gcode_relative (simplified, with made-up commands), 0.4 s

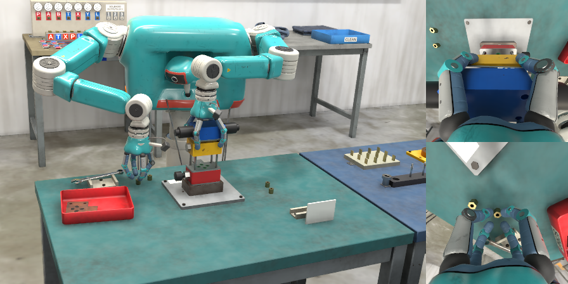R 408 -195 32, -1 -1 -100, 28 -96 1, 22, tips 0 -18 123, 18 0 123, 0 17 123, -17 0 123. L 482 -8 164, 0 2 -100, 83 -56 -1, 76, tips 0 49 122, 48 0 123, 0 -41 122, -41 0 123. Base. Camera 1977 -307 707, -92 20 -34, 19 98 5

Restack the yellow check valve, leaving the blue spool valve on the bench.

T1 G91 G1 X0.0 Y-0.1 Z-15.0 A0.0 B0.0 C0.0 S11.8
T1 M100 (thumb) 0.0 5.0 0.7
T1 M100 (index) -6.8 0.0 0.3
T1 M100 (middle) 0.0 -4.9 -0.3
T1 M100 (ring) 5.6 0.0 0.0
T2 G91 G1 X0.0 Y0.0 Z0.0 A0.0 B0.0 C0.0 S61.4
